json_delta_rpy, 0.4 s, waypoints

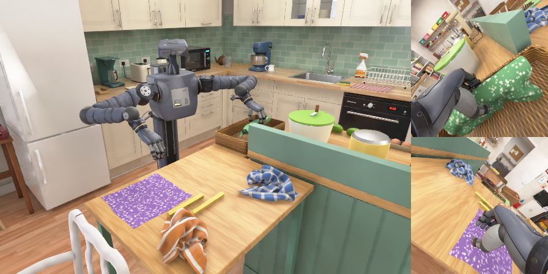R 527 -377 112, 14 5 -99, 94 30 15, 29, tips 15 25 124, 21 69 125, 4 69 125, -13 69 122, -27 71 109. L 501 284 109, 19 3 -98, -97 -16 -19, 41, tips 16 -14 125, 21 -70 126, 4 -69 126, -12 -68 122, -28 -65 109. Base. Camera 1550 -850 679, -74 54 -40, 59 81 -2

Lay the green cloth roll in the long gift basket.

{"right": {"position": {"x": 0.0, "y": -0.2, "z": 0.0}, "thumb": {"thumb_x": -0.2, "thumb_y": -0.8, "thumb_z": -0.4}, "index": {"index_x": -0.1, "index_y": 0.4, "index_z": -0.1}, "middle": {"middle_x": 0.1, "middle_y": 0.7, "middle_z": 0.0}, "ring": {"ring_x": 0.1, "ring_y": -0.2, "ring_z": -0.1}, "little": {"little_x": -0.5, "little_y": -0.2, "little_z": -0.5}}, "left": {"position": {"x": 13.5, "y": 1.9, "z": -29.3}, "rotation": {"roll": 1.4, "pitch": -7.7, "yaw": -0.3}, "grip": 0.27, "thumb": {"thumb_x": 0.0, "thumb_y": -19.0, "thumb_z": -3.0}, "index": {"index_x": -0.6, "index_y": 9.4, "index_z": -2.2}, "middle": {"middle_x": 0.3, "middle_y": 5.0, "middle_z": -1.7}, "ring": {"ring_x": 0.2, "ring_y": 2.7, "ring_z": -0.8}, "little": {"little_x": 0.1, "little_y": -0.1, "little_z": 0.0}}}
